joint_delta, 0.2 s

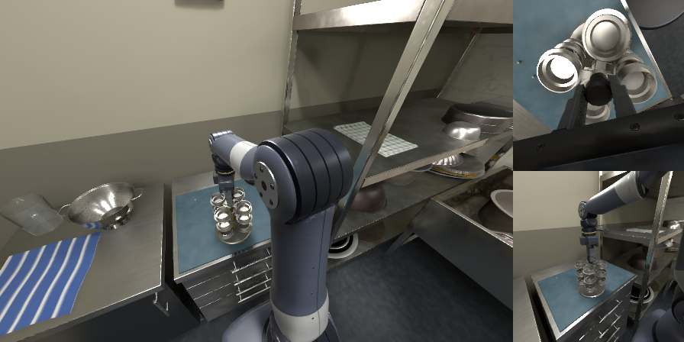R joints -6 20 84 0 76 -67, 472 44 206, 0 1 -100, -95 30 0, 32. Torso joints 502. Base. Camera 21 121 671, 73 -30 -61, -38 -93 0

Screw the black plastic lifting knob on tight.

R497502498496502773489 B500500500
